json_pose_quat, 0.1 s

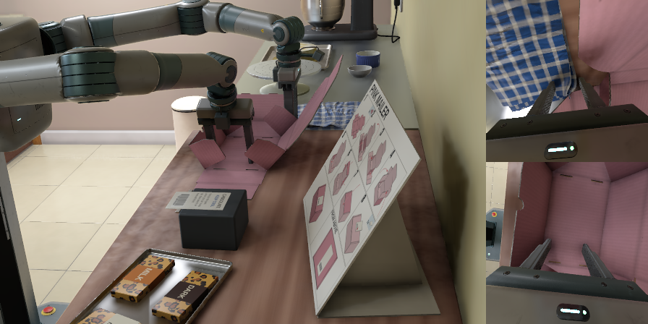R 648 22 18, 0 32 -95, 100 0 0, 79. L 757 289 20, 0 3 -100, 1 -100 -3, 62. Base. Camera 1027 -1434 619, -22 90 -38, 98 21 -6
{"right": {"position": [0.648, 0.022, 0.018], "rotation": [0.115, -0.696, -0.699, -0.115], "gripper": 0.079}, "left": {"position": [0.757, 0.289, 0.020], "rotation": [0.015, -1.000, -0.004, -0.002], "gripper": 0.062}, "base": [0.000, 0.000, 0.000]}

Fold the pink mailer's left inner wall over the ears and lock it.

{"right": {"position": [0.648, 0.020, -0.005], "rotation": [0.111, -0.695, -0.702, -0.109]}, "left": {"position": [0.759, 0.290, 0.013], "rotation": [0.017, -1.000, -0.003, 0.001], "gripper": 0.043}}
